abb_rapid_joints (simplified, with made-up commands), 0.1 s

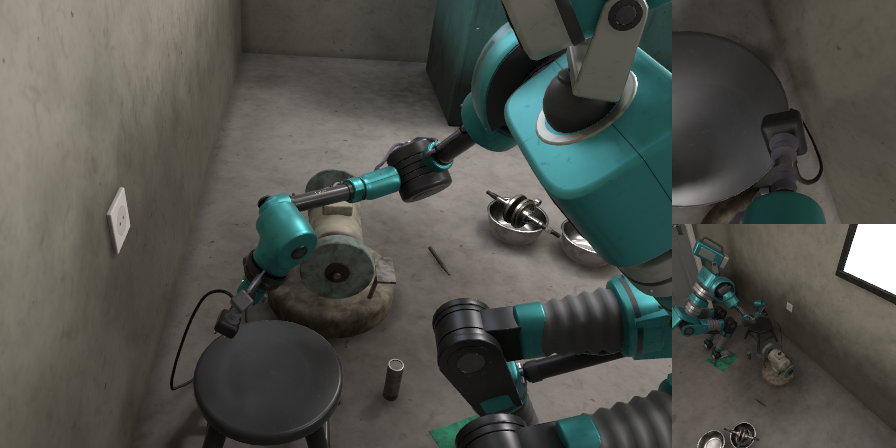R joints 64 34 -34 97 -154 68 -51, 540 -156 369, 48 6 -88, 88 -11 47, 0. Torso joints 90. Camera 440 532 1062, -6 -81 -58, -100 3 7
MoveAbsJ [64.2,34.3,-33.7,96.9,-153.7,67.7,-50.8], v10, fine, tool0;
g_MoveTo 0.0;
Set_torso [89.6];

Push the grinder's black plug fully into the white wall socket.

MoveAbsJ [61.1,34.7,-29.6,98.5,-157.0,63.3,-44.6], v200, fine, tool0;
